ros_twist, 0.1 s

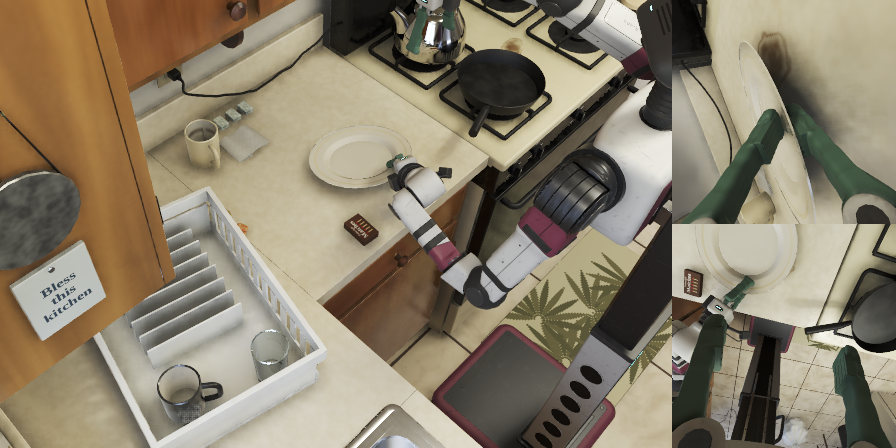R 526 31 368, 0 0 -100, 0 -100 0, 100. L 500 126 52, 70 -40 -59, -60 10 -79, 4. Camera -163 1059 1295, 41 -46 -79, -71 -70 4

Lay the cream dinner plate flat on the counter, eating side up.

right_twist: {linear: {x: 0.000, y: 0.000, z: 0.000}, angular: {x: 0.00, y: 0.00, z: 0.00}}
right_gripper: {position: 0.100}
left_twist: {linear: {x: -0.007, y: -0.008, z: -0.031}, angular: {x: 0.11, y: -0.02, z: -0.08}}
left_gripper: {position: 0.029}
